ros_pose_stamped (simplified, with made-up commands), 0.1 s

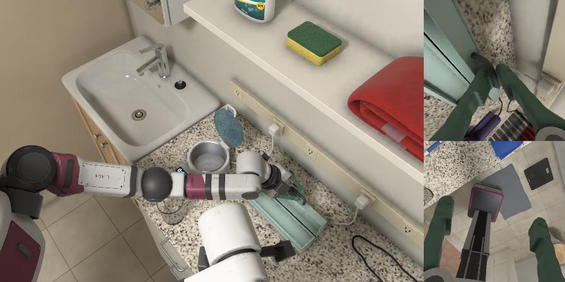R 526 15 426, 0 0 -100, 0 -100 0, 100. L 688 382 105, 67 8 -74, 57 57 59, 7. Camera 548 -176 1086, -10 59 -80, 99 10 -5
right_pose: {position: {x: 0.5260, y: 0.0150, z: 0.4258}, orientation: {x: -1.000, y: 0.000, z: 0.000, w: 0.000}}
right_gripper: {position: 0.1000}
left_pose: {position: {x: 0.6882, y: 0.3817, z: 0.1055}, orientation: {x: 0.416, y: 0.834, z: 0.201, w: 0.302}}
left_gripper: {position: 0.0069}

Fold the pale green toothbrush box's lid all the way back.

right_pose: {position: {x: 0.5272, y: 0.0156, z: 0.4253}, orientation: {x: -1.000, y: 0.000, z: 0.000, w: 0.000}}
left_pose: {position: {x: 0.6894, y: 0.3823, z: 0.1007}, orientation: {x: 0.417, y: 0.833, z: 0.206, w: 0.299}}
left_gripper: {position: 0.0066}
